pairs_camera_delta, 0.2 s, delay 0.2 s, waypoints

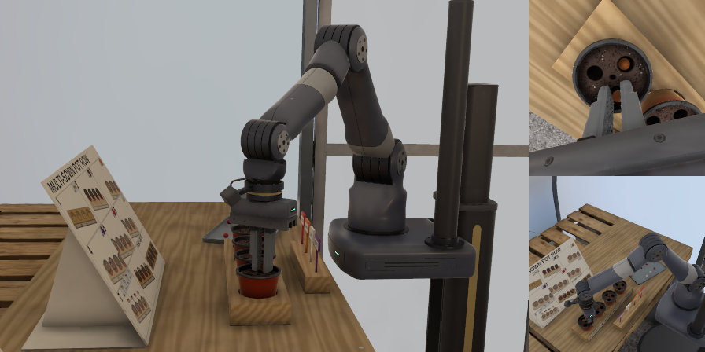R -4 158 1154, -2 99 17, -90 -9 42, 12. Base. Camera 447, 2 -98 -18

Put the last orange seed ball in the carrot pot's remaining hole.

position x=+0 y=-3 z=+0 grip=+8 | base forward=+0 left=+0 turn_left=+0.0
